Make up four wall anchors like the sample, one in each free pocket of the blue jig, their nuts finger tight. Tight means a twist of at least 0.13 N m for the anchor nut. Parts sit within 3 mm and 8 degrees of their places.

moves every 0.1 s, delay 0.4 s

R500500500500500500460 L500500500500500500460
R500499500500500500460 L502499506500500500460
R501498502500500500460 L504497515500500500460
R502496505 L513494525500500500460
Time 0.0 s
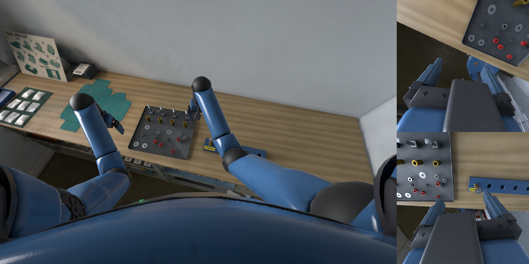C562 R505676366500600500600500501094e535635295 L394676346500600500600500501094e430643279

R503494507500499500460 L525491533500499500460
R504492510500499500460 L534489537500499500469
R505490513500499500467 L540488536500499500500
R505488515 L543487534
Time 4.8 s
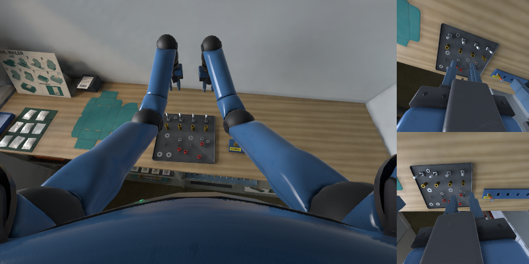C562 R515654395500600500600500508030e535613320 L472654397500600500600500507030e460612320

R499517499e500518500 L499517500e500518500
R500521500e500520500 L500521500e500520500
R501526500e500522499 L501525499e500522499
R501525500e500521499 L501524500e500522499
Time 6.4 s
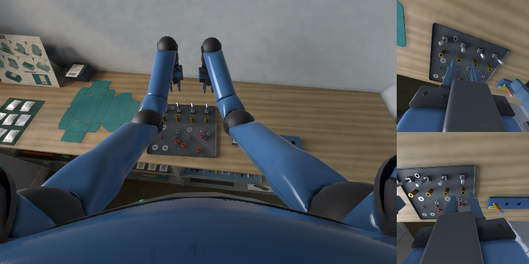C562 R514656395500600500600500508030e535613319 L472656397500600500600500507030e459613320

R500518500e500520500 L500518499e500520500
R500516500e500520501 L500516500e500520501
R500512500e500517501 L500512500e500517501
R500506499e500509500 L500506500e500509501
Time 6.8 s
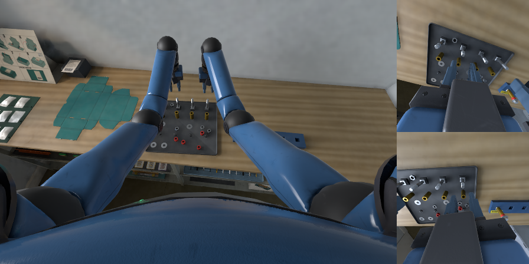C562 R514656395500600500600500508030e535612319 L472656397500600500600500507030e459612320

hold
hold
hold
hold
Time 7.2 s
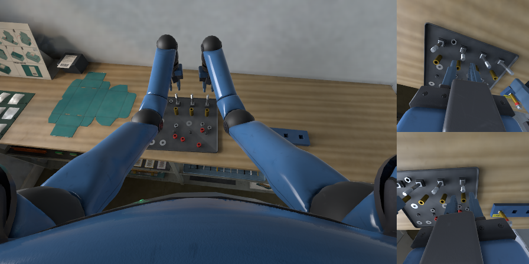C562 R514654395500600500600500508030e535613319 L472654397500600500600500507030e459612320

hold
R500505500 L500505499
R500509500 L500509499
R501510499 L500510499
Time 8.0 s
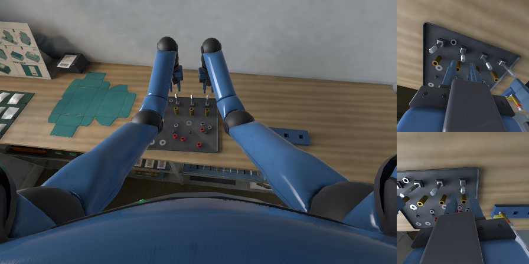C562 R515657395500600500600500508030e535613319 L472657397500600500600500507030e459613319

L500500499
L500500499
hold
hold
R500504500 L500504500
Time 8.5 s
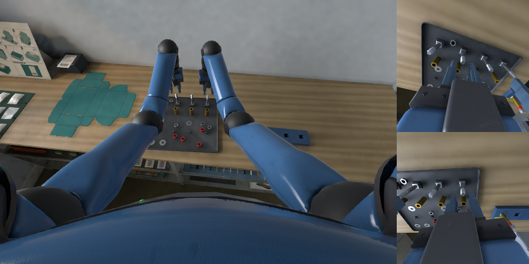C562 R515659395500600500600500508030e535614319 L472659397500600500600500507030e459614319

R500509500 L500509500
R501516500 L500516500
R501520500 L500520500
R500522500 L500522500
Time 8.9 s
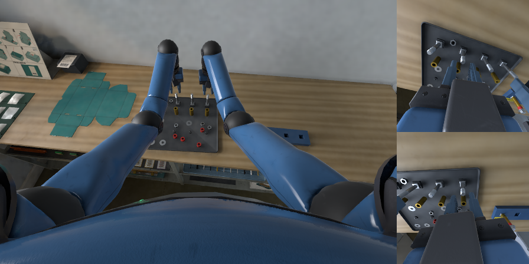C562 R515659395500600500600500508030e535614319 L472659397500600500600500507030e459614319

R500521500 L500521500
R500517499 L500517499
R500511499 L500512499
R500505500
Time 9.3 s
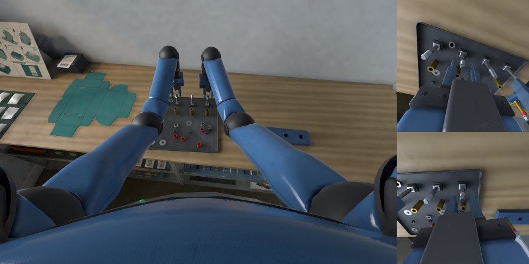C562 R515668395500600500600500508030e536615318 L472668397500600500600500507030e459615318

L500501500
hold
hold
R500500499500500500470 L500499500500500500470
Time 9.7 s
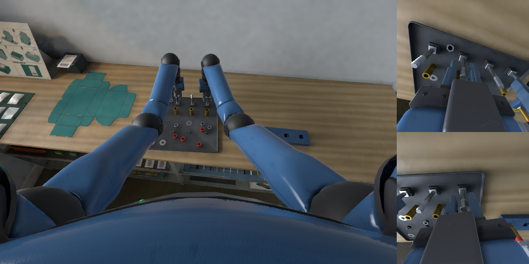C562 R515673395500600500600500508030e536615318 L472673397500600500600500507030e459615318

hold
hold
hold
hold
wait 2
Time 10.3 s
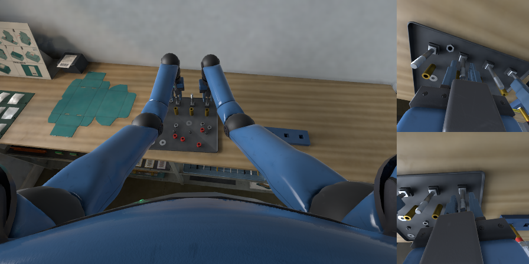C562 R515673395500600500600500508021e536615318 L472673397500600500600500507026e459615318

hold
R500494500 L500494500
R500486500 L500486500
R500473500 L500473500
R500462500 L500462499
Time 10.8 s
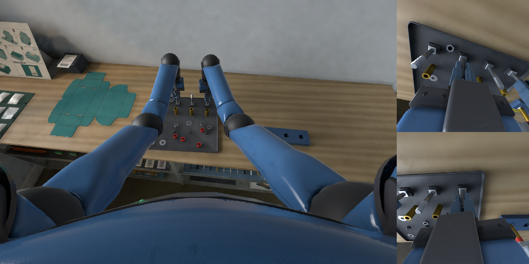C562 R515673395500600500600500508011e536615318 L472673397500600500600500507011e459615318

R500455499 L500455499
R501454499 L502454499500499500500
R505460502500495500500 L508460498500495500500
R510470504500490500500 L516470497500491500500
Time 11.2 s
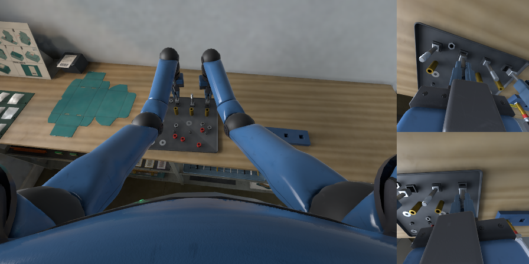C562 R515663395500600500600500508011e536614318 L472663397500600500600500507010e459614318

R514484506499486500500 L523484497499487500500
R516494507500484500500 L526494497500485500500
R516499506500485500500 L526500496500485500500
R513499506500487500500 L523500496500486500500
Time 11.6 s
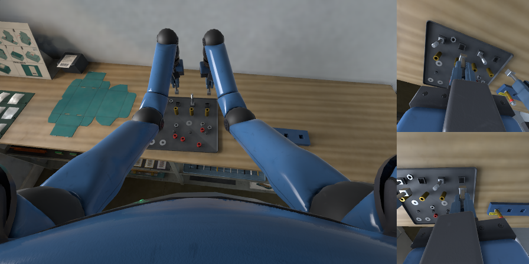C562 R517646396500600500599500515011e536610322 L476646396500600500599500515010e462611321

R509499504500490500500 L517499497500490500500
R506499502500494500500 L510499498500494500500
R503500501500497500500 L504499499500497499500
R500499500
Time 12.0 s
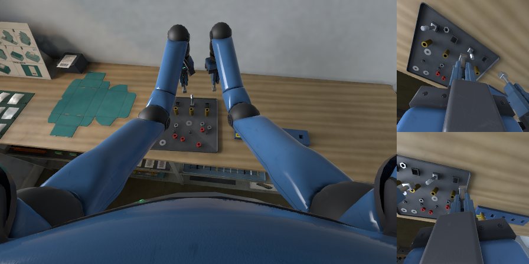C562 R523644399500600500593500537011e539608324 L487645395500600500593500536010e467609321

hold
hold
hold
hold
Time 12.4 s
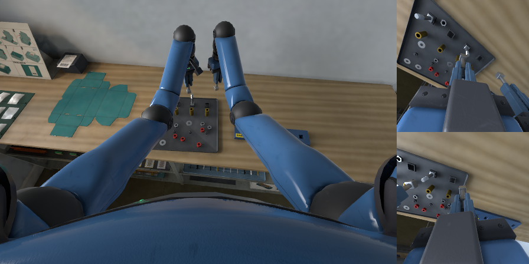C562 R525644399500600500590500543011e540608324 L489645394500600500591500542010e468608321

L500498499
R500499499
hold
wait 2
B496497492
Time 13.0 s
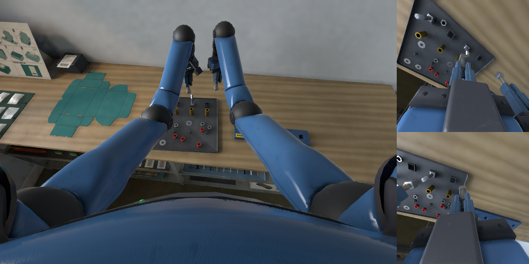C562 R525644399500600500590500543011e540608324 L489644394500600500591500542010e468608321

B490490477
B483483462
R505497496 B478477450
L506496496501500502500 B473473439
B470471433
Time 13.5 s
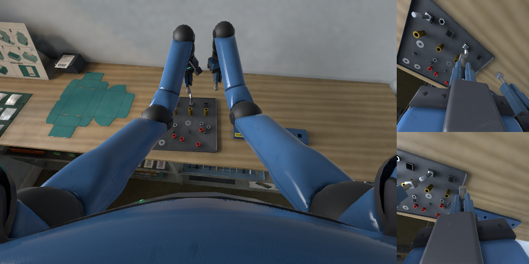C562 R526645399501600499590500543011e542608323 L490645394501600499591499542010e470608319

B469472433
B470473436
B474476442
L497499500500500499500 B479480452
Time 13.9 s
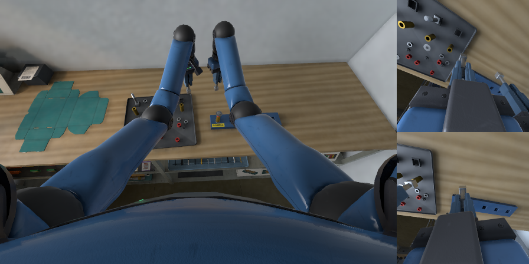C562 R525644399500600499590501543011e539608324 L489644394499600500591501542010e468609320

B485485465
R498501502500500499500 B492492481
R497500502
hold
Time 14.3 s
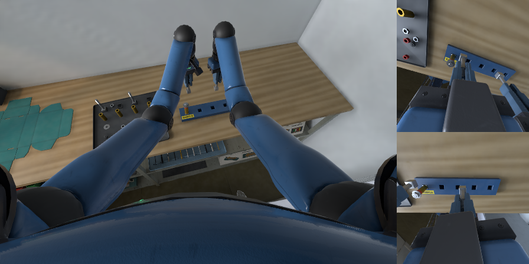C562 R525644399499600500590501543011e539608325 L489644395499600500591500542010e467609321

hold
hold
hold
L503498498
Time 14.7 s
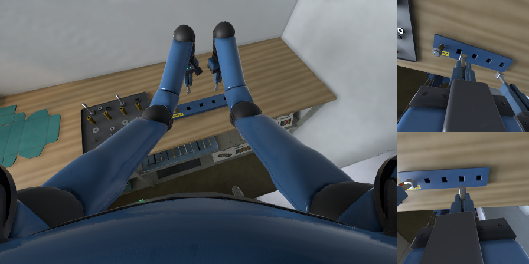C562 R525644399500600500590500543011e540608324 L489644394500600500591500542010e468608321

L501499499
hold
hold
R499503500 L500501495
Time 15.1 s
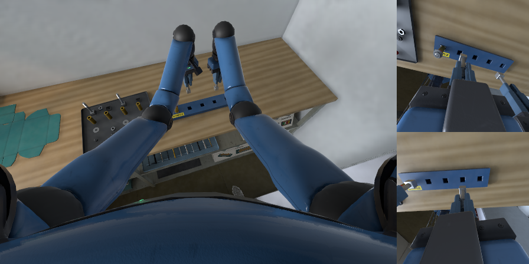C562 R525644399500600500590500543011e539608324 L489644394500600500591500542010e468609321

R501509499 L501504489
R501517498 L501514484
R501524498 L501523482
R500528499 L500530487
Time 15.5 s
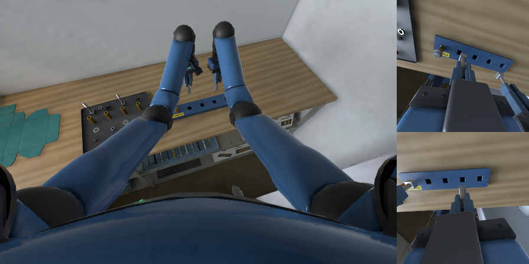C562 R525645399500600500590500543011e540608324 L490645393500600500591500542010e469609320

R500528499 L499531494
R500520499 L500524499
R500511499 L501514500
R500504499 L501505499
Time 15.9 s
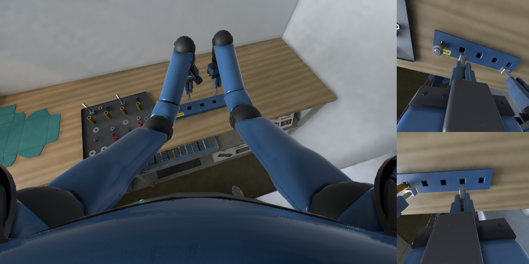C562 R525655399500600500590500543011e540611322 L489654387500600500591500542010e467618314

L500501499
hold
hold
hold
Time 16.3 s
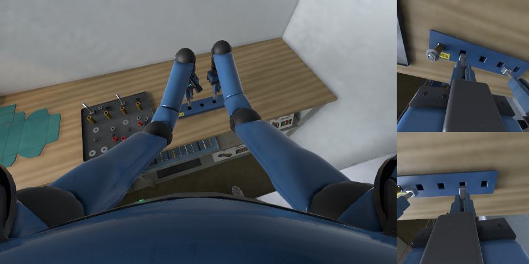C562 R525662398500600500590500543011e540613321 L490662387500600500591500542010e467620312

hold
hold
R501499500 L501498499
hold
hold
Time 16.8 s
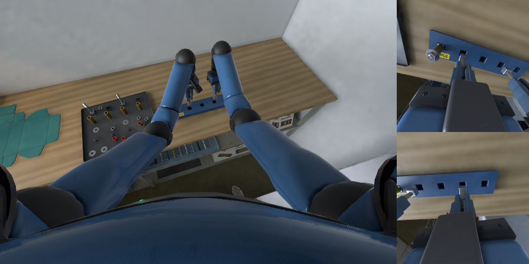C562 R525662398500600500590500543011e541613321 L489662387500600500591500542010e467620312

hold
R501506499 L500506499
R501512499 L500513499
R501516499 L501516499
R500515500 L501515500
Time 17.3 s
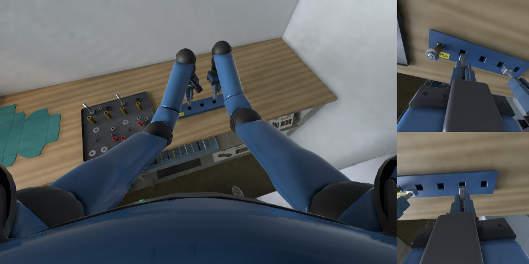C562 R525662399500600500590500543011e541612321 L490661387500600500591500542010e467620312

R500513499 L500513499
R500509499 L499510499
R501509499 L500509499
R501507500 L500507500
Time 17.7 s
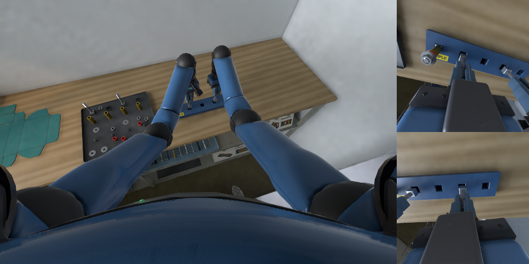C562 R526668399500600500590500543011e541613320 L490668387500600500591500542010e467621311

R501503500 L501503500
R501500500
hold
hold
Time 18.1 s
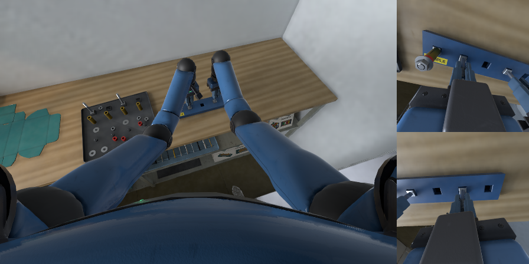C562 R526672398500600500590500543011e541614320 L490672387500600500591500542011e467621311

R501500500500500499519 L500501499500500500519
hold
hold
R501500500500500500500
hold
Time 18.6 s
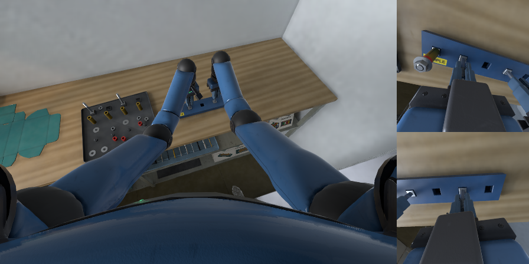C562 R526672399500600500590500543011e541614320 L490672387500600500591500542010e467622311

hold
R499496499 L500495500
R499490499 L500489500
R500479500 L500479500
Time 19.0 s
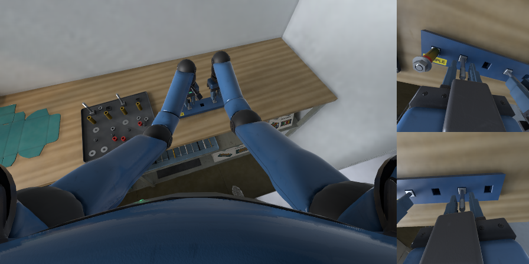C562 R526672399500600500590500543030e541614320 L490673387500600500591500542029e467622310

R500465500 L500466500
R497463498500504500500 L495463504500504500500
R491472495500511500500 L486472510500510500500
R487484494500516500500 L480483515499515500500
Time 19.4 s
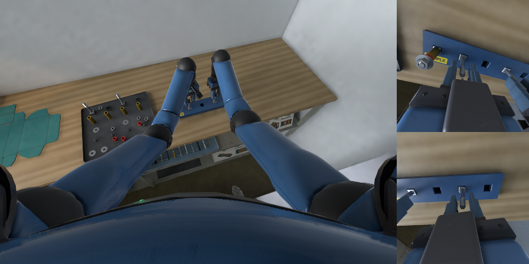C562 R526668398500600500590500543030e541614320 L490668387500600500591500542029e467621311

R486492494499517500500 L477491517499517500500
R486497494499517500500 L477496517500517500500
R487498494500516500500 L478498516500516500500
R490498494500513500500 L483497513501513500500
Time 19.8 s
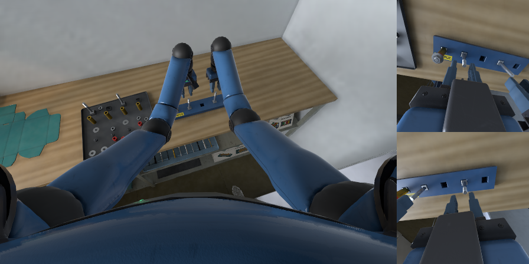C562 R522655397500600501596500530030e539613321 L485655391500600500596500529029e465616316

R494497496500509500500 L489497508501509500500
R496498498500505500500 L494498505500505501500
hold
R500500500 L500500500500500500500
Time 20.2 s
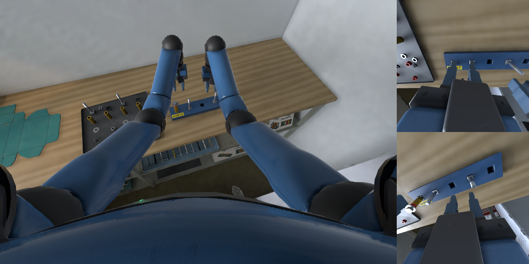C562 R517654394500600500600500506030e537614319 L476654398500600500600500506029e461611321

hold
hold
B501502503
B505508514
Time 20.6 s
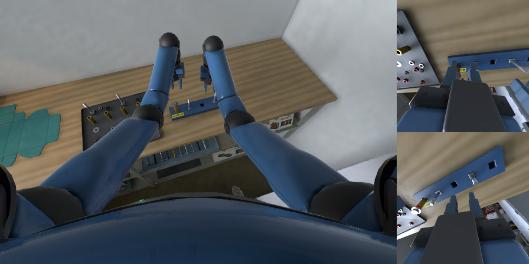C562 R516654394500600500600500502030e536614319 L474654399500600500600500501029e460609322

B510516528
B515524542
L494503502 B519531554
B522537563
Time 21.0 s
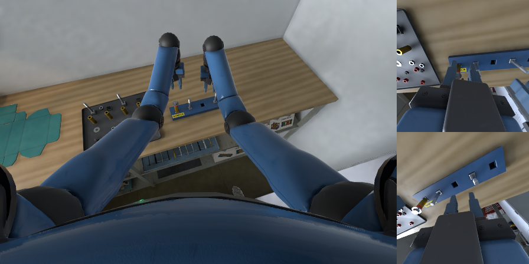C562 R515654394500600500600500502030e535614320 L473653399499600500600501501029e459610322

B523540569
B523541570
B523539568
B521536564
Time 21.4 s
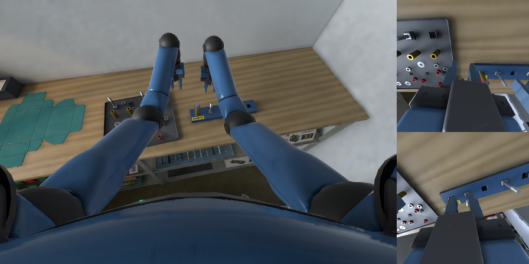C562 R516654394500600500600500502030e536614319 L474654399500600500600500501029e460610321

B518531556
B515525544
B511517531
B506509516
